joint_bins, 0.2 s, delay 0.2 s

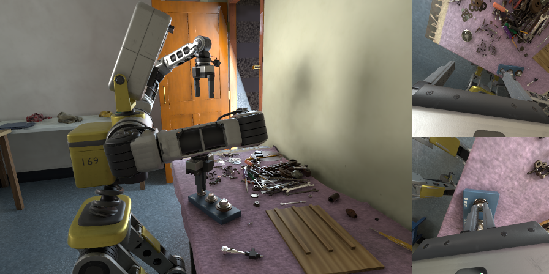R joints 99 7 -103 118 -88 76 158, 267 31 52, 0 0 -100, 74 68 0, 12. L joints 157 51 -121 98 -47 110 -119, 340 271 373, 0 0 -100, 31 -95 0, 110. Torso joints 349. Base. Camera 119 -818 472, 19 95 -25, 98 -21 -4

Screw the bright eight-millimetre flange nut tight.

128 128 128 128 128 128 128 0 128 128 128 128 128 128 128 255 128 128 128 128
